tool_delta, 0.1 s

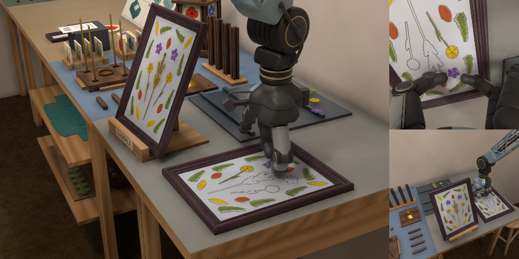R 131 547 969, -1 100 5, -14 -5 99, 26, tips 0 -26 157, 30 123 158, 0 23 160, -30 122 159. Camera 560, -2 44 90, 100 4 0

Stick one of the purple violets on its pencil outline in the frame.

R500500500500500500501t500500500i500501499m500500500r500502498
